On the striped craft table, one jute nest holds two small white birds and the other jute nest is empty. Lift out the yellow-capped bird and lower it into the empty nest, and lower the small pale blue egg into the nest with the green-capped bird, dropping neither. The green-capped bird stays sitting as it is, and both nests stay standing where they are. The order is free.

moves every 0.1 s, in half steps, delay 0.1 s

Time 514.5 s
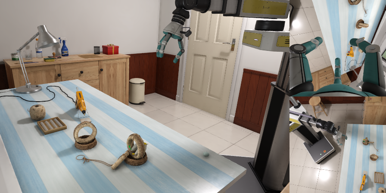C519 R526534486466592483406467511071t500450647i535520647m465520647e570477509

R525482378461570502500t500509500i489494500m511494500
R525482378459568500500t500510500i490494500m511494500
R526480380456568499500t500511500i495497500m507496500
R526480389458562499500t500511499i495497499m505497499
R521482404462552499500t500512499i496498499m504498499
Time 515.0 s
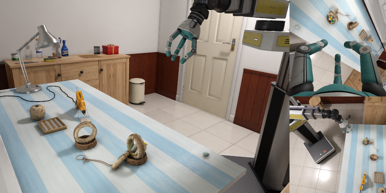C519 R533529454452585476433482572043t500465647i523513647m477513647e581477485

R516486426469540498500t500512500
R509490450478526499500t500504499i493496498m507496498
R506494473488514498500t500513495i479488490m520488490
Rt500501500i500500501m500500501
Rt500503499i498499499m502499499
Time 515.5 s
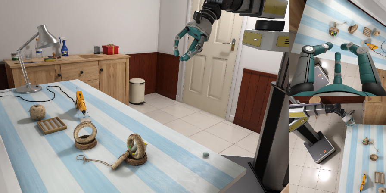C519 R535526442448581473450496586011t500480644i509505642m491505642e585477476

Rt500497503i511506505m489506505
hold
R500502500
R500508500e500508500
R500516500m499501500e501518502
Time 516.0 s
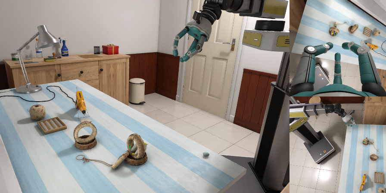C519 R535527442448581473450496586029t500477647i519511647m481511647e585477476

R501526502e501526502
R500532500e501534502
R498540501e498538501
R498548501e497544499
R500556500e495546498
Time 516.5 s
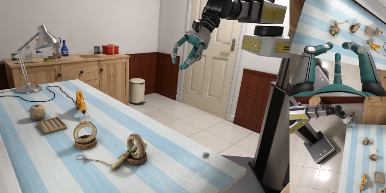C519 R535536442448581473450496586029t500477647i519511647m480511646e585486477

R500558500e494546496
R500556500e497546499
R501552502e500546500
R501552502e500546500
R500552500e500546500
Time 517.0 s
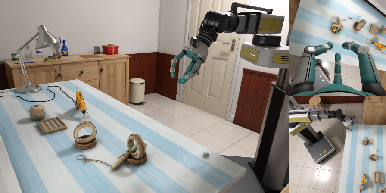C519 R535549442449582474449496586029t500477647i519511647m480511646e585499476

R500552500e499546498
R500552500e500546500
R500552500e500546500
R500552500e500546500
R500552500e500546500
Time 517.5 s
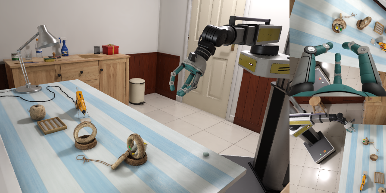C519 R535562442449582474449496586029t500477647i519511647m480511646e585511476

R500552500e500546500
R500554500e499546498
R500554500e500546500
R500552500e500546500
R500552500e500546500
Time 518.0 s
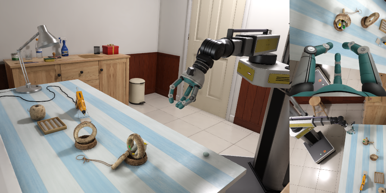C519 R535574442449582474449496586029t500477647i519511647m480511646e584524476

R501554502e498546501
R501552502e500546500
R500554500e500546500
R500554500e499546498
R500552500e500546500
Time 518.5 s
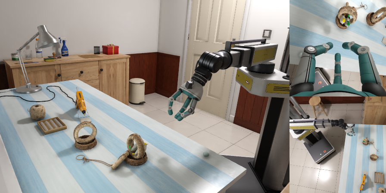C519 R535587442449582474449496586029t500477647i519511647m480511646e584536476

R500552500e500546500
R500552500e500546500
R500554500e497546499
R500550500e500546500
R500544500e503546503
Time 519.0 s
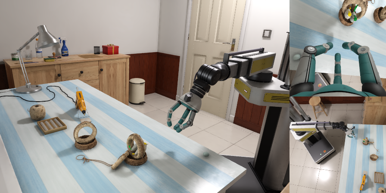C519 R535599442449582474449496586029t500477647i519511647m480511646e585549476

R500536500e506540504
R500524500e503528503
R500514500e501514502
hold
hold
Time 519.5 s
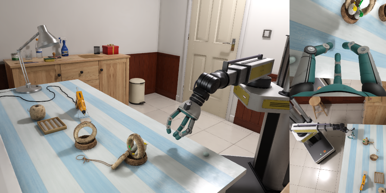C519 R535605442448581473450496586029t500477647i519511647m480511646e585555477

hold
R495492498498500505500
R486484493494500511500
R475468487488500523500
R461452480483500531500
R452436475480500539500
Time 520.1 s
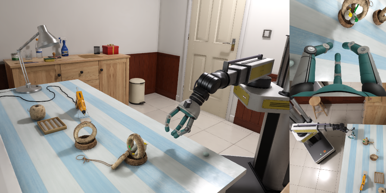C519 R531600440439573469450495586029t500477647i520511647m480511646e586555477

R447426473479500542500
R452424475481498541500
R460432478483498536500
R471450484487500525500
R483468490491500515500
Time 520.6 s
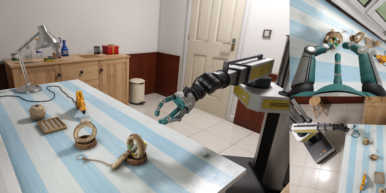C519 R519582433420543458451493587029t500477647i520511647m480511646e585555477

R492484497495500509500
hold
R500498500
hold
hold
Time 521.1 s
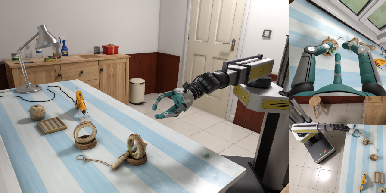C519 R517578432418538457451494587029t500477647i520511647m480511646e585555477

R500510500e498510501
R500524500e498524501
R498540501e498538501
R498550501e498544501
R500560500e497546499
R500560500e497546499
